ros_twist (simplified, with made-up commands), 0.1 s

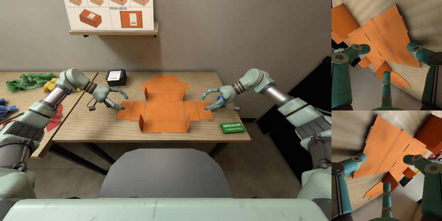R 532 -239 55, 1 70 -72, 0 72 70, 78, tips 0 -52 147, 39 22 147, -39 22 147. L 534 250 56, 0 -70 -72, 0 72 -70, 79, tips 0 52 147, 39 -22 147, -39 -23 147. Base. Head 0 50. Camera 103 0 518, 64 0 -77, 0 -100 0

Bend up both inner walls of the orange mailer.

right_twist: {linear: {x: -0.007, y: 0.073, z: 0.096}, angular: {x: 0.00, y: 0.00, z: 0.00}}
right_gripper: {position: 0.064}
right_thumb: {thumb_x: 0.000, thumb_y: 0.016, thumb_z: -0.001}
right_index: {index_x: 0.000, index_y: 0.000, index_z: 0.000}
right_middle: {middle_x: 0.000, middle_y: 0.000, middle_z: 0.000}
left_twist: {linear: {x: -0.002, y: -0.069, z: 0.097}, angular: {x: 0.00, y: 0.01, z: 0.03}}
left_gripper: {position: 0.064}
left_thumb: {thumb_x: 0.000, thumb_y: -0.012, thumb_z: 0.000}
left_index: {index_x: 0.000, index_y: 0.000, index_z: 0.000}
left_middle: {middle_x: 0.000, middle_y: 0.000, middle_z: 0.000}
cmd_vel: {linear: {x: 0.000, y: 0.000}, angular: {z: 0.00}}
head: {pan: 0.00, tilt: 0.00}
